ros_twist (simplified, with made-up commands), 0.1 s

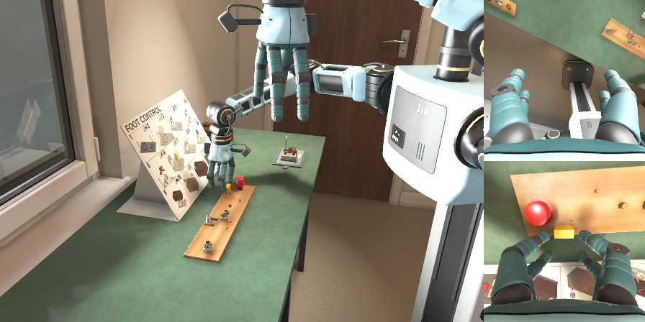R 489 -380 40, 0 0 -100, 44 90 0, 40, tips 19 -28 131, 19 28 131, -19 28 131, -19 -28 131. L 468 187 452, 0 0 -100, 0 -100 0, 112, tips 19 66 131, 19 -66 131, -19 -66 131, -19 66 131. Base. Camera 629 797 617, -16 -91 -39, -99 16 2

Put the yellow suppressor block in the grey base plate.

right_twist: {linear: {x: -0.001, y: 0.006, z: -0.020}, angular: {x: 0.00, y: 0.00, z: 0.00}}
right_gripper: {position: 0.040}
right_thumb: {thumb_x: 0.000, thumb_y: 0.000, thumb_z: 0.000}
right_index: {index_x: 0.000, index_y: 0.000, index_z: 0.000}
right_middle: {middle_x: 0.000, middle_y: 0.000, middle_z: 0.000}
right_ring: {ring_x: 0.000, ring_y: 0.000, ring_z: 0.000}
left_twist: {linear: {x: 0.000, y: 0.000, z: 0.000}, angular: {x: 0.00, y: 0.00, z: 0.00}}
left_gripper: {position: 0.112}
left_thumb: {thumb_x: 0.000, thumb_y: 0.000, thumb_z: 0.000}
left_index: {index_x: 0.000, index_y: 0.000, index_z: 0.000}
left_middle: {middle_x: 0.000, middle_y: 0.000, middle_z: 0.000}
left_ring: {ring_x: 0.000, ring_y: 0.000, ring_z: 0.000}
cmd_vel: {linear: {x: 0.000, y: 0.000}, angular: {z: 0.00}}
